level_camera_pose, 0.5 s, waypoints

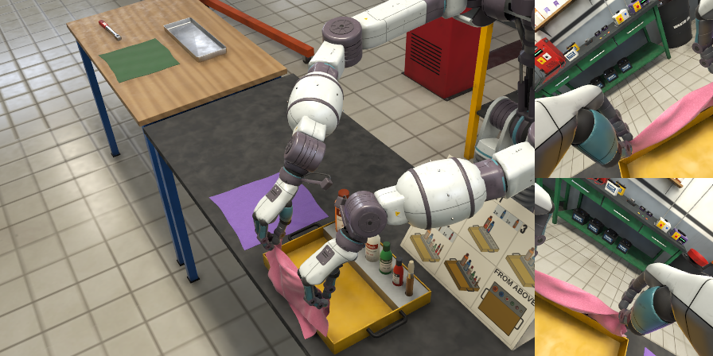R -80 1134 1148, 1 100 0, -88 1 -48, 0, tips 24 63 149, 30 83 153, 6 57 153. L 22 1145 956, 2 100 1, 88 -2 48, 0, tips 21 -44 153, 30 -62 154, 6 -60 153. Base. Camera 1288, -6 63 78, 100 9 0
R480784537501600500412501452000t500500500i500500500m500500500 L506786489502600501588498548000t500500500i500500500m500500500 B500500500

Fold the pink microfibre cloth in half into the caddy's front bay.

R493795544510599505413511452000t499501500m500499499 L519797496511599506587488547000t501488496i500507497m500501499
